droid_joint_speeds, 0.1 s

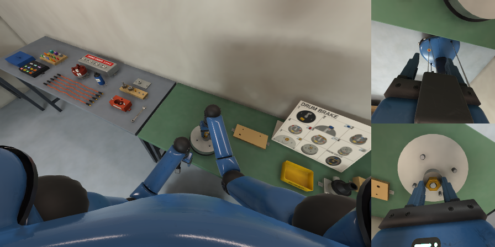R joints -15 15 91 0 -106 6, 509 -98 988, 0 0 -100, -17 99 0, 42. L joints -34 -5 110 0 -105 13, 343 35 955, 0 0 -100, -36 -93 0, 68. Torso joints 836. Base. Camera 99 4 1747, 53 3 -85, 6 -100 0

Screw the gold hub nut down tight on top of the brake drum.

[0.00, 0.01, -0.02, 0.00, 0.01, -2.12, 0.55, 0.00, 0.00, 0.00, 0.00, 0.00, 0.00, 0.28, 0.000, 0.000, 0.000, 0.00]
